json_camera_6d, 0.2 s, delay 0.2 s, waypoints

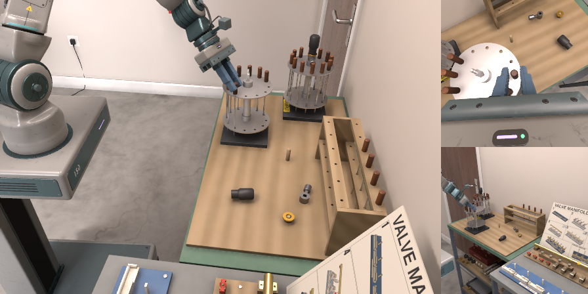R 39 -168 1008, 55 82 19, -54 52 -66, 19. Camera 691, 0 -79 -61
{"arm": {"position": [0.039, -0.168, 1.008], "rotation": [0.640, -0.258, -0.723, -0.541, 0.518, -0.663], "gripper": 0.019}}

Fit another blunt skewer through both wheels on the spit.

{"arm": {"position": [0.039, -0.168, 1.007], "rotation": [0.645, -0.257, -0.720, -0.536, 0.519, -0.666], "gripper": 0.019}}
